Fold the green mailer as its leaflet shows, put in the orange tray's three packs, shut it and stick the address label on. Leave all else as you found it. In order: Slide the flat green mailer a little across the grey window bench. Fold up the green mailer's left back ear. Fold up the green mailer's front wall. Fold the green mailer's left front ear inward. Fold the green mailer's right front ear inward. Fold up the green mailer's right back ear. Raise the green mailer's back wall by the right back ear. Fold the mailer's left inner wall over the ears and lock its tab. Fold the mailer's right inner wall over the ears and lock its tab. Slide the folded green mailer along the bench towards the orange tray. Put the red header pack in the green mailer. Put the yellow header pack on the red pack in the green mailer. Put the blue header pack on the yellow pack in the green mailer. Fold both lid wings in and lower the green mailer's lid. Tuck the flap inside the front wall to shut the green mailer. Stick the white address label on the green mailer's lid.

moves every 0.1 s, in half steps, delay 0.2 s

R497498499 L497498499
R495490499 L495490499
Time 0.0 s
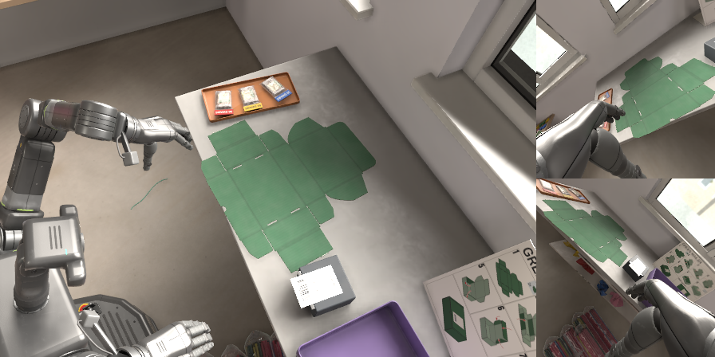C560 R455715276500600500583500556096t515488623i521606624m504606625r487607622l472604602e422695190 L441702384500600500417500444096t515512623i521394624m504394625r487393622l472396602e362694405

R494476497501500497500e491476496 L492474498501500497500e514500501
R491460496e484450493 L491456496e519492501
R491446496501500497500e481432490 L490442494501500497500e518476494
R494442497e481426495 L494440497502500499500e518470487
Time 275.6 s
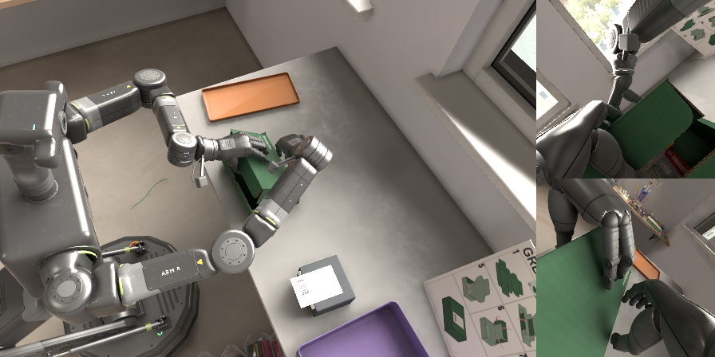C560 R518743405502600504462497592058t515512625i523583625m504587625r487588622l473589609e482706322 L495734400550586513417551478071t516510622i525423629m503425629r485429624l469436611e415721457

Ri500499501 Li497517497m500510499r501508498l503502498
Ri499499501 Lt498495501i497517496l502496499
Ri499500500 Li498517496r501505499l501493499
Ri498500500 L495502499498500508500i498517496m500506499r501505499l500496500
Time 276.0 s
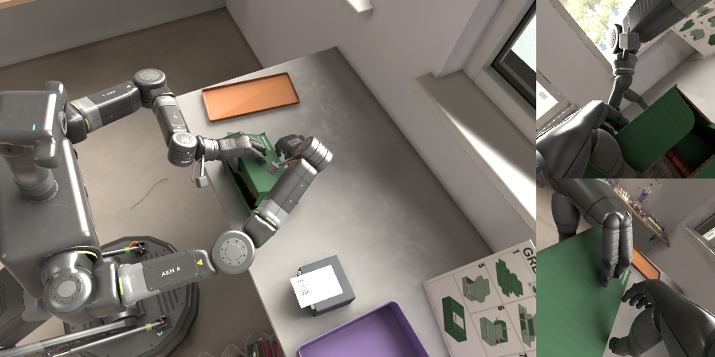C560 R518743404502600504461497592063t515507625i523583626m504587625r487588622l473589609e482706322 L495734400549586513417551478063t516511622i522432629m504434628r486439622l473447609e414721458

Ri498501500 L495506496496502516500t499497501i500517495m500503500r501507498l499500501
L497508495496504521500t499498500i500516494m500507498
Ri498501500 L496510493494506522500
Ri498502500 L496510493492506523500
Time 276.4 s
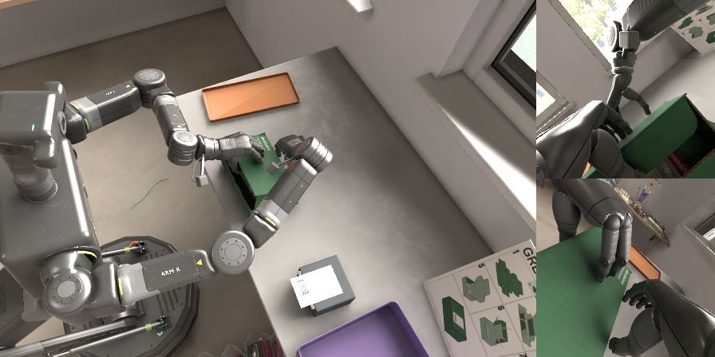C560 R518743404502600504461497592064t515507625i522584625m504587625r487588622l473589609e482706322 L494735399545589512414546478055t515510622i520441627m503440628r487445621l473441609e415721457

L495514491493504525500m501506498l500501500
Ri498503501 L496516493494502526500
Ri498504501 L496518493494502526500t497495501m501508497
L497516495495502524500i499511496m501509497
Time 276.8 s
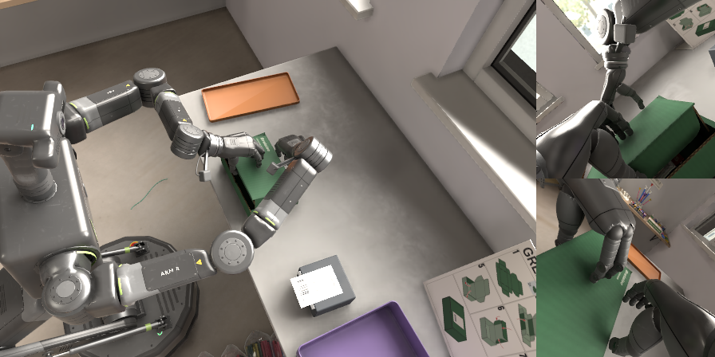C560 R518743404502600504461497592064t515507625i521584625m504587625r487588622l473589609e482706322 L493736399532594507408533478056t516512622i521442626m503440628r488449619l473443609e416719456

Ri498504500 L498512497i500507497
Ri498504500 Lt497493501i500505498m501509497
Ri498505500
hold
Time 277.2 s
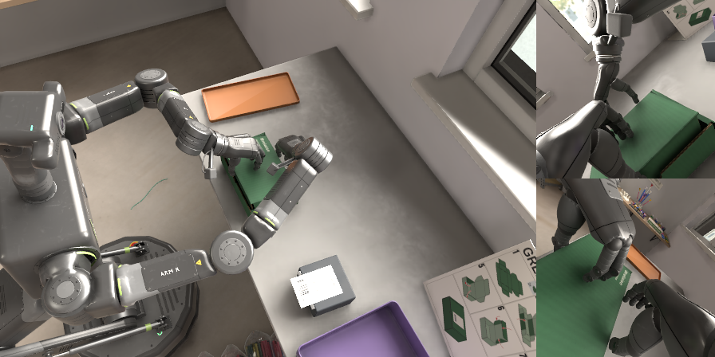C560 R518743404502600504460497592064t515507625i521585626m504587625r487588622l473589609e482706322 L492738398521598505405522478056t516514621i521446625m503440628r488449619l472443609e418718455

Ri499506500
L492508493498502501500
Ri499506499 L485506490499502498500e498498504
Ri499507499 L482510489499502503500i500502499m501508497
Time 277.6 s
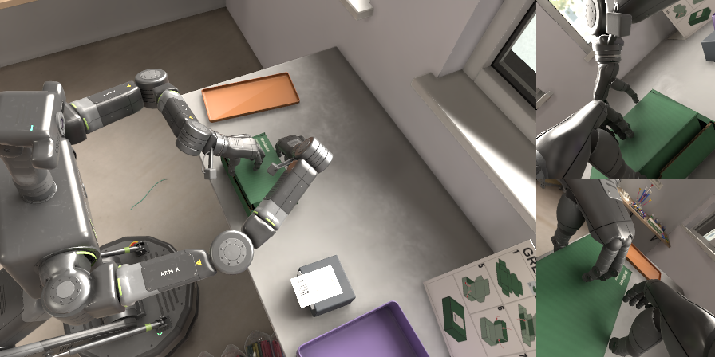C560 R518743404502600504460497592064t515507625i521585626m504587625r487588622l473589609e482706322 L492738398521598505405522478055t516513621i521447625m503440628r488449619l472443609e418718455

L482512489498500508500t499497501i500501500m500504499
L482518492498500513500t499498500m500504498
L484520493498500513500m500505498
L491522496499500510500m501507498
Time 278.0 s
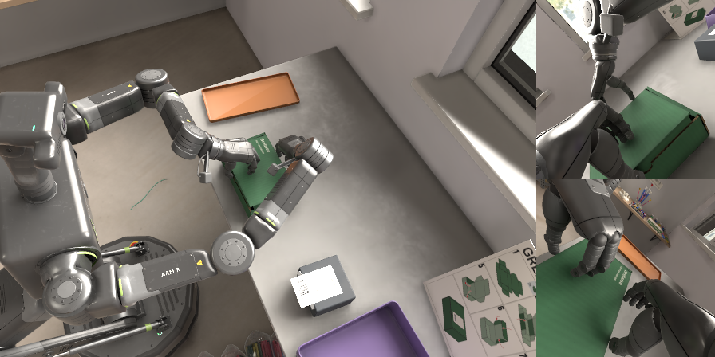C560 R518743404501600504461497592065t515507625i521586625m504587625r487588622l473589609e482706322 L489740395519598504404520478044t513508622i521451623m504446626r488449619l472443609e418718455

L495522499499500505500
Ri499506501 L496520500
L496520500m500501500
L496522500
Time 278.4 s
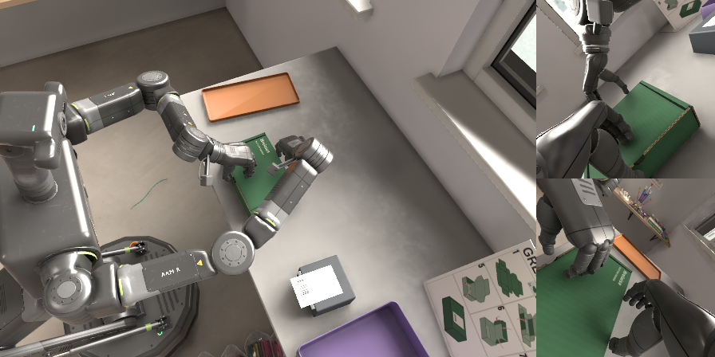C560 R518743404502600504461497592065t515507625i521587625m504587625r487588622l473589609e482706322 L487743395514599504404515478040t513507622i521451623m504452624r488449619l472443609e418720454

Ri498507500
hold
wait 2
Re494518510
Ri499508499e493528516
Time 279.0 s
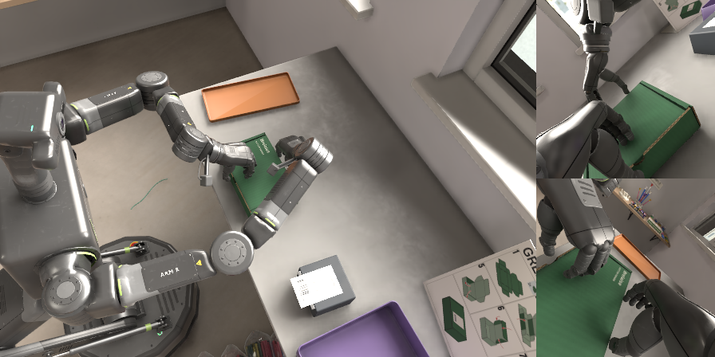C560 R518743403502600504461497592065t515507625i521586626m504587625r487588622l473589609e482706322 L487744395515599504404515478040t513507622i521452623m504452623r488449619l472443609e418720454

Re491530517
Re491528517
Re489528518
Re489528520
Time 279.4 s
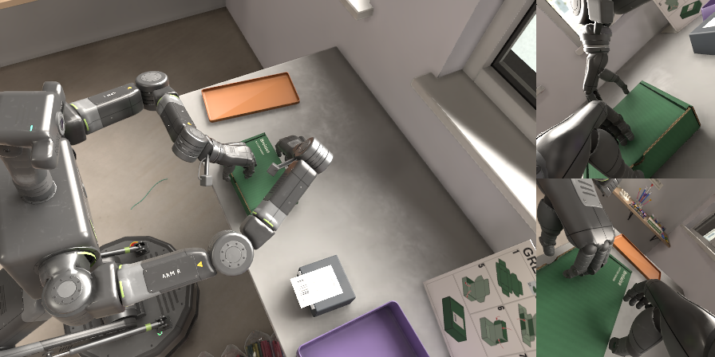C560 R518743403502600504461497592065t515507625i521587625m504587625r487588622l473589609e481710324 L487744395515599503404515478040t513507622i521452623m504453623r488449619l472443609e418720454

R499514503i500506500e490524519
R499496503e496504514
R501474502i500505500e501482509 L495518499
R506444487 L494500501
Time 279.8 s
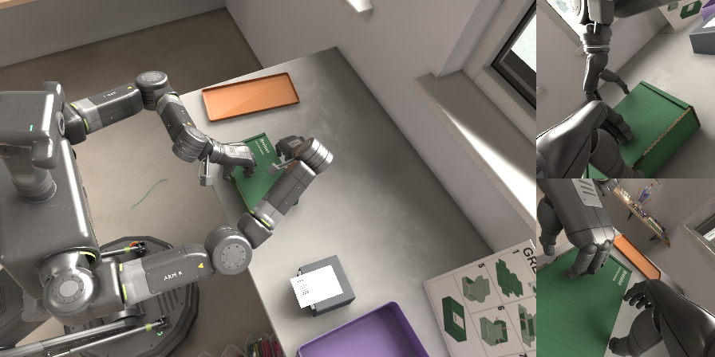C560 R518743403502600504461497592065t515507625i521588625m504587625r487588622l473589609e479714327 L487744395515599503404515478040t513507622i521452623m504453623r488449619l472443609e418720454

R510426466i500496500 L493480504500504504500
R510436441505508497500i500495500 L497468518502520503500
R503456422514518496500i500495500 L503462533501538502500
R498480404520526495500 L505472548502550503500
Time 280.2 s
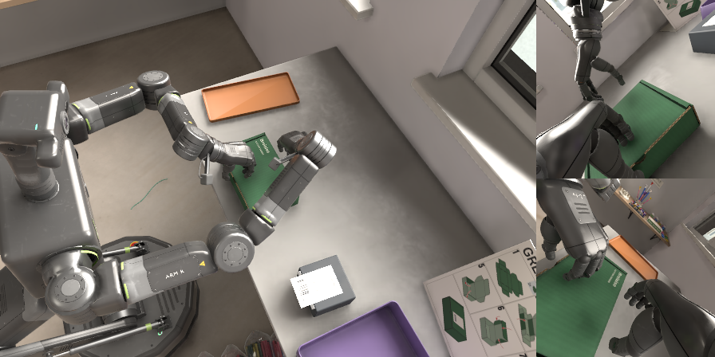C560 R520734401503600502461499592068t515507625i521592625m504587625r487588622l473589609e481710326 L487743395513599503403513479040t513507622i521452623m504453624r488449619l472443609e418719455

R492498398523532496500 L507480552503554505500
R486506392528536496500 L506484554501558506500
R482508390529536495500 L505486557501560506500
R482508390528536493500e450576370 L505486557503560505500
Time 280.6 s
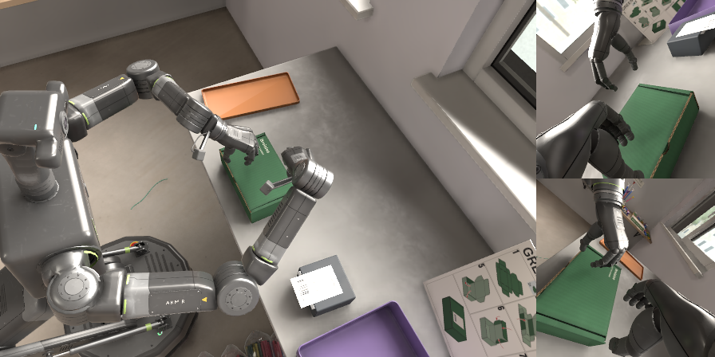C560 R520728383508599514477488597065t515507625i521587625m504587625r487588622l473589609e483722302 L488737404510599501401510511040t513507622i521451623m504453624r488449619l472443609e410716463

R483508392526536494500 L505486557503560505500
R483510392528538496500 L505486557503562505500
R482510390529538495500 L505488557503562505500
R483510392528536493500 L506488554504560507500
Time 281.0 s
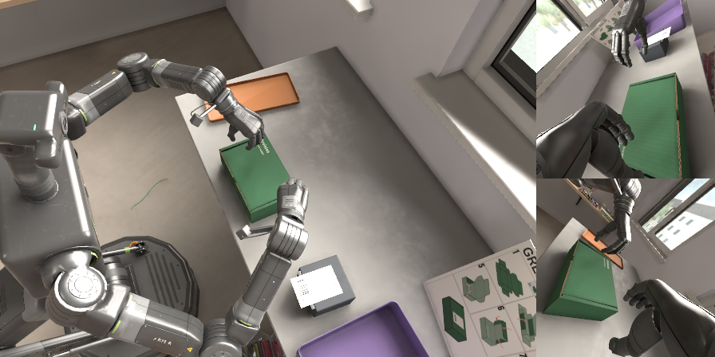C560 R517730360519593531503468595065t515507625i521587625m504587625r487588622l473589609e473738274 L489734415506600499415505552040t513507622i521451623m504453624r488449619l472443609e404714467

R484510396526536494500 L506488550504556507500
R483510399526536494500e387534420 L503490537502542503500
R482510397526536494500e379552450 L499496519501522502500
R483512394528536496500e375564480
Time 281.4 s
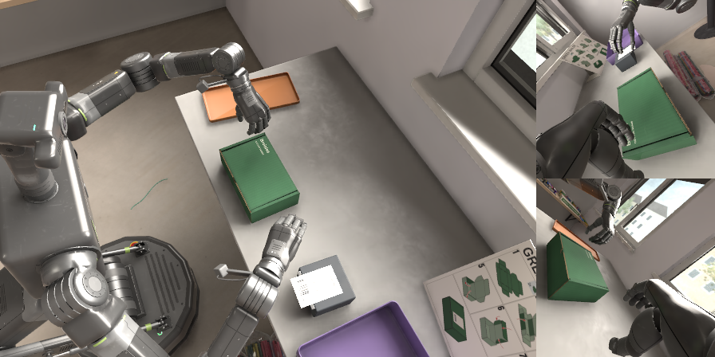C560 R514731338534584542525449582065t515507625i521587625m504587625r487588622l473589609e452746249 L491731427501600500444501583040t513507622i521451623m504453624r488449619l472443609e409711464

R484514393528538496500
R486514392528538493500
R487516394528538493500
R494528413526534494500
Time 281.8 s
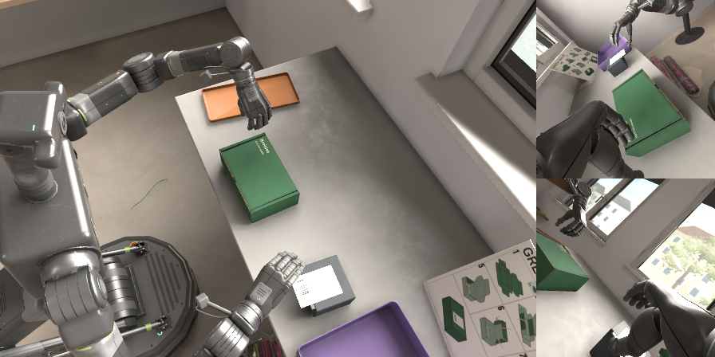C560 R512732319547574547539434564065t515507625i521587625m504587625r487588622l473589609e426758242 L491731429500600500452500588040t513507622i521451623m504453624r488449619l472443609e411710463

R508546449521524492500
R520558483514514492500
R526558506509506492500
R519542512
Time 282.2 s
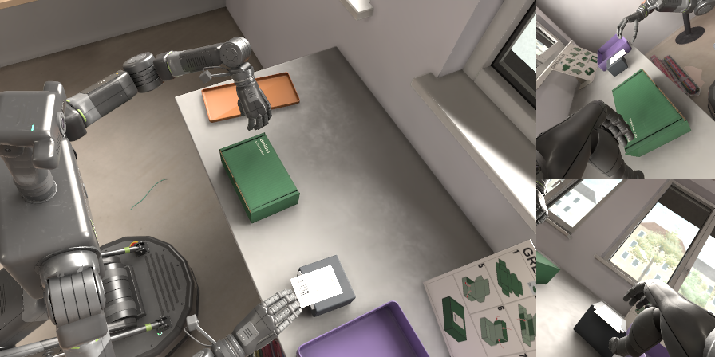C560 R511737299565560547548420536065t515507625i521587625m504587625r487588622l473589609e406768250 L491731429500600500452500588040t513507622i521451623m504453624r488449619l472443609e412710463

R507520508
R499504503
hold
hold
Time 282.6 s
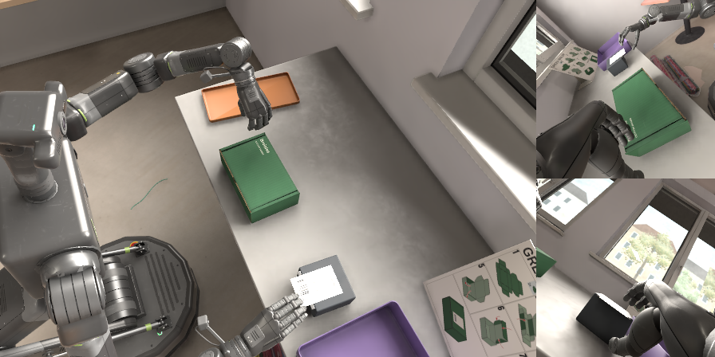C560 R515746300568556547546417532065t515507625i521587625m504587625r487588622l473589609e404772256 L491731429500600500452500588040t513507622i521451623m504453624r488449619l472443609e412710463

hold
hold
R500496500
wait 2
R498498501
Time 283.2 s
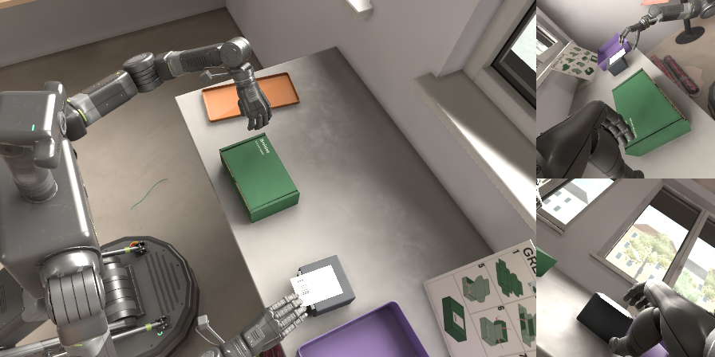C560 R515746300568556547546417532065t515507625i521587625m504587625r487588622l473589609e404772256 L491731429500600500452500588040t513507622i521451623m504453624r488449619l472443609e412710463

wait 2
R505498516502500496500t500505500i500494500m500494500r500494500l500495500 Lt502488502i500490502m500488501r500492502l500495500
R510498529505500493500t500510500i500488500m500489500r500489500l500490500 Lt502483502
R515500533505500493500t500511500i500487500m500488500r500488500l499489500 Lt502484502
R518500527503502494500t500510500i500488500m500488500r500488500l499490500 Lt501488501m500496501
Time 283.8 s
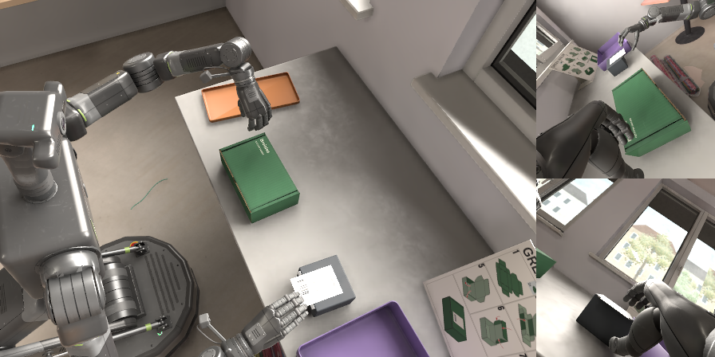C560 R516746302569554548545416531060t515509625i521584625m504584625r487585622l473586610e404772257 L491731429500600500452500588039t514502623i521447624m504448624r488445620l472441609e412710463

R519500521502500496500t500510500i500495500m500495500r500495500l500496500e520512523 Lt500488500
R516496516502500496500t500503500i500496500m500495500r500495500l500496500 Lt500485500
R510498510t500503500i500497500r500497500l500496500 Lt500483500
Rt500503499m500498500 Lt500484500
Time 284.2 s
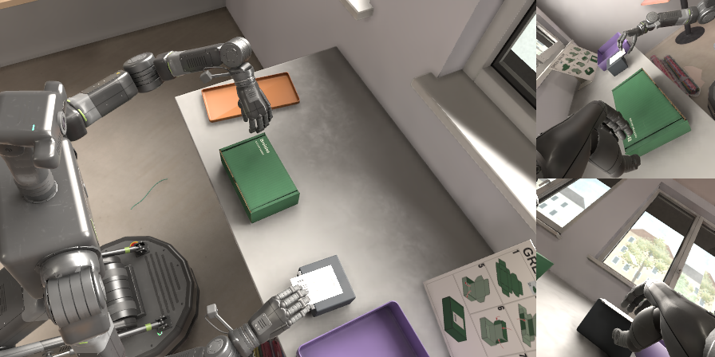C560 R520746308571551549541414529035t515522625i521571625m504571625r487572622l473575609e408775262 L491731429500600500452500588028t515484625i521442625m504441625r488441621l472438609e412710463

Rt501513497i500493499m500497499 Lt500494499i500502500m500501500
R497496499t500503499i500499500m500499500 Lt501485495i499508497m500504498
Rt500499500i500501500m500500501 Lt500498500i499500500m500501500
Rt499499502i500497501m500496501r500495500l500495500 Lt501490498i500503499m500502499
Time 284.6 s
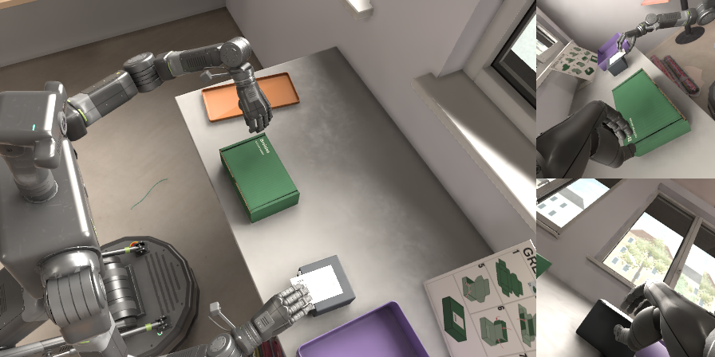C560 R521746308571550549541413528023t516529623i521566625m504568625r487570622l472571609e410775263 L491731429500600500452500588012t515469624i521442625m504441625r488441621l472438609e412710463

Ri500496500 Lt501487496i500505498m500503499
Rm500494499r500495500l500495500 Lt500503501i501497501m500498501
Rt500505500i500494500m500494500r500495500l500494500 Lt499507502m500497501
Rt500506500m500495500r500495500l500494500 Lt499508503
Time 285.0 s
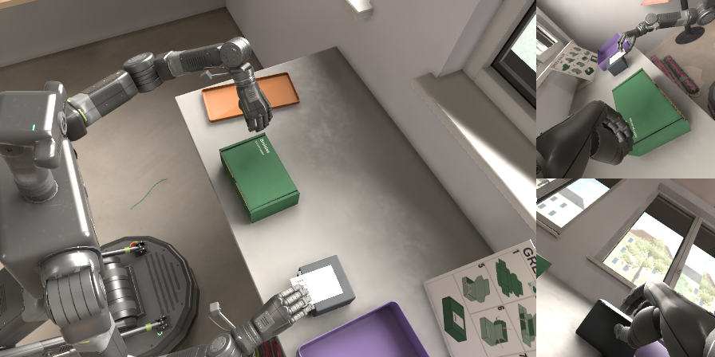C560 R521746308571550549541413528021t515528625i521564625m504564626r487565622l472567610e410775263 L491731429500600500452500588000t516457621i521447624m504445624r488441621l472438609e412710463

Rt500506499m500495500r500495500l500494500
Rt500506500i500494500m500494500r500494500l500494500
Rt500505500i500494500r500495500l500494500
Rt500504500i500497500m500500499r500494500l500494500
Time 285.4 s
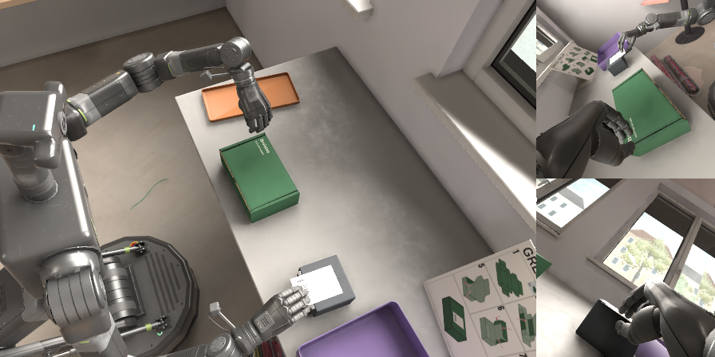C560 R521746308571550549541413528010t515534624i521559626m504559626r487560622l472560610e410775263 L491731429500600500452500588009t515465624i521442625m504441625r488441621l472438609e412710463

Rt500505500i500500499m500501499r500494500
Rt500505500
Rt500504498i500494498m500496499r501498499l500497500
Rt501507497i500492498r501496498
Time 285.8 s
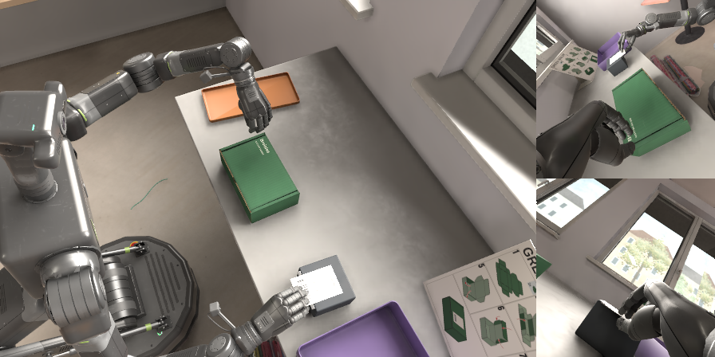C560 R521746308571550549541413528003t515539625i521557626m504558625r487554622l472554610e410775263 L491731429500600500452500588009t515466624i521442625m504441625r488441621l472438609e412710463

Rt501507496i500492498m500495499
Rt501509497i500493498r500497499l500498499
Rt501510496
Rt501511496i499493498
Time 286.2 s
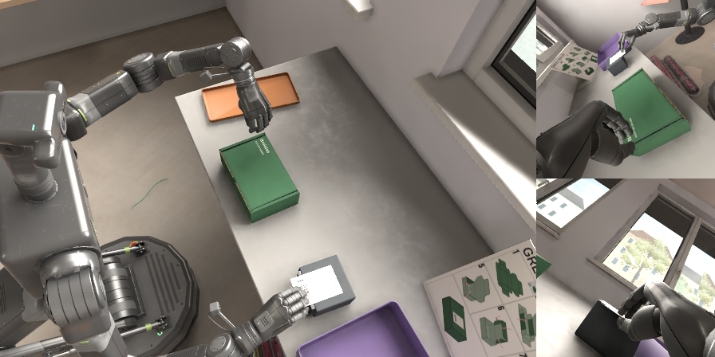C560 R521745308572549549541413528000t515540624i521554625m504556625r487553622l472551610e410775263 L491731429500600500452500588009t515466624i521442625m504441625r488441621l472438609e412710463

Rt501512496i499492498m500496499
Rt501513495i499491497m500496498r501497499
hold
Rt502515494i499490496m501495498
hold
